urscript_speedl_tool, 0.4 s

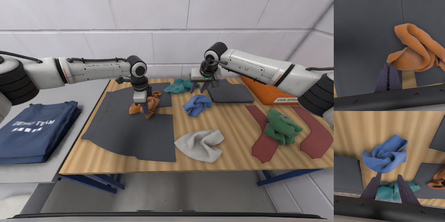R 173 400 515, -1 93 38, -100 0 -2, 48. L -110 447 400, 0 100 6, -2 -6 100, 3. Base. Head 0 48. Camera 1329, 0 74 67, 100 0 0

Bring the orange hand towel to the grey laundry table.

speedl(in_tool([0.000, 0.000, 0.000, 0.00, 0.00, 0.00]), a=5) # right
rq_move(160) # right
speedl(in_tool([0.004, 0.073, -0.146, -0.37, 0.00, 0.00]), a=5) # left
rq_move(254) # left
set_base([0.000, 0.000, 0.000])
set_head([0.00, 0.00])
